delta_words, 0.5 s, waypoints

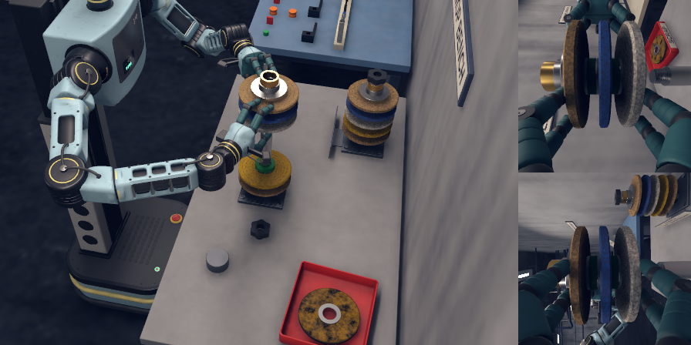R 29 957 1080, 52 5 85, -3 100 -4, 69, tips 19 -41 130, 19 43 131, -19 43 131, -19 -42 131. L 39 957 1211, 39 6 -92, -3 100 5, 69, tips 18 42 131, 19 -43 131, -19 -43 131, -19 42 131. Base. Camera 1291, 2 73 69, 100 -2 0

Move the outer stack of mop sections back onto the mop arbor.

R left 1 down 120 tipaway 0 close 15t500532492i500451484m500450484r500547485 L left 2 down 119 away 2 tipaway 0 close 15t500468493i500549484m500549484r500452484 B500500500
